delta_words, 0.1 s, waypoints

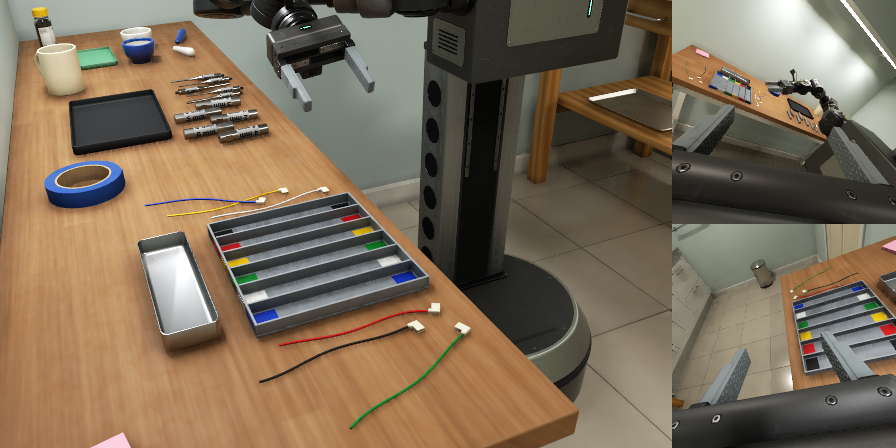R -9 279 829, 41 44 -80, -91 11 -41, 83. L 580 112 906, -99 7 -11, -13 -36 92, 110. Camera 436, -2 51 86, 100 4 0

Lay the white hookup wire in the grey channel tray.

R left 23 down 8 near 8 tipaway 14 cw 18 close 23 L right 0
